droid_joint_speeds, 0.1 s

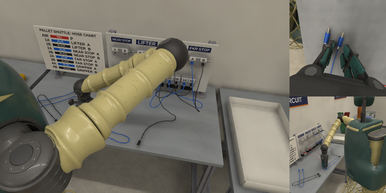R joints 100 7 56 120 -98 -54 8, 468 143 810, -2 6 -100, 97 25 0, 28. Torso joints 688. Base. Camera 3 -553 1665, 63 43 -65, 59 -81 3

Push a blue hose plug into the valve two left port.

[-0.04, -0.02, -0.04, -0.04, -0.05, 0.03, 0.01, 0.75, 0.009, 0.000, 0.000, 0.00]
